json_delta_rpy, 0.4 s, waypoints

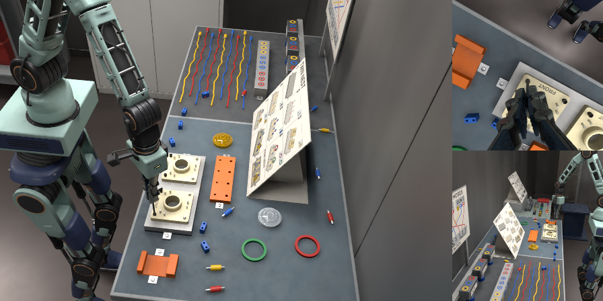R 360 -200 131, -1 0 -100, -69 72 0, 4. Base. Camera 588 -889 1001, -4 71 -70, 99 9 4

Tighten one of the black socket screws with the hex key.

{"arm": {"position": {"x": -1.0, "y": 1.0, "z": -1.1}, "rotation": {"roll": -0.4, "pitch": 0.1, "yaw": -54.2}, "grip": 0.00}, "base": {"forward": -0.2, "left": -0.1, "turn_left": 0.0}}
